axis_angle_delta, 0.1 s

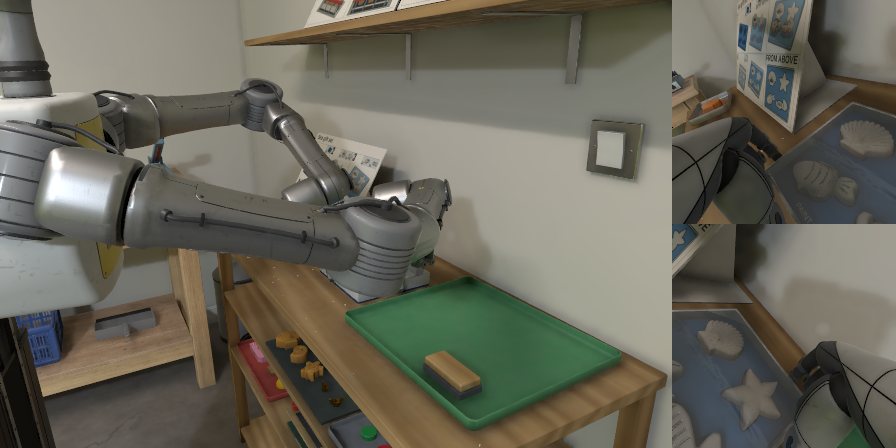R 697 104 24, -1 6 -100, 82 58 3, 60, tips 10 -1 134, 16 103 136, 7 47 80, -11 43 71. L 547 224 26, 24 -1 -97, -12 -99 -2, 60, tips 10 1 134, 16 -103 135, 7 -47 80, -11 -43 71. Base. Camera 252 -810 480, 28 91 -31, 95 -30 -4

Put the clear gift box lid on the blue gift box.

right position: 0.2 -0.2 0.2; gripper: 6.2; thumb: 0.0 -0.1 0.0; index: 0.0 0.0 0.0; middle: 0.0 0.0 0.0; ring: 0.0 0.0 0.0
left position: -0.2 0.1 0.2; rotation: 0.23 -0.34 0.91 0.1; gripper: 6.2; thumb: 0.0 0.2 0.0; index: 0.0 0.0 0.0; middle: 0.0 0.0 0.0; ring: 0.0 0.0 -0.1
base: 0.0 0.0 0.0
